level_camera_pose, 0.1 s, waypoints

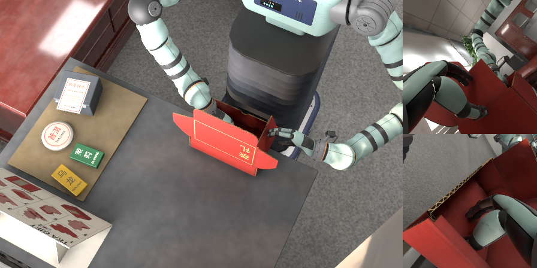R 60 1604 749, -5 99 -9, 90 0 -44, 40, tips 13 13 104, 18 65 105, 4 65 105. L 222 1513 680, -81 54 23, 52 84 -13, 54, tips 12 -6 104, 18 -73 106, 3 -72 105. Base. Camera 2420, 0 91 42, 100 0 0
R515901437495599491590500456040t500500500i500500500m500500500 L556878420419554523552584487054t500500500i500500500m500500500 B500500500

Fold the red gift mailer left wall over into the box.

R515903437495599491590501456043i501506500 L554878420422558523555582484053t500499500i499500500
